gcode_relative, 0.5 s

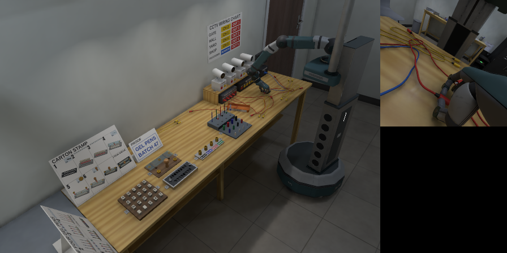R 463 167 -1, 3 -23 -97, -99 -15 1, 1, tips 19 34 106, 22 54 108, 7 46 62. Base. Camera -897 1890 1243, 67 -45 -59, -59 -80 -6

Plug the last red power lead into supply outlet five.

G91 G1 X0.0 Y0.1 Z1.2 A0.0 B0.1 C0.3 S0.0
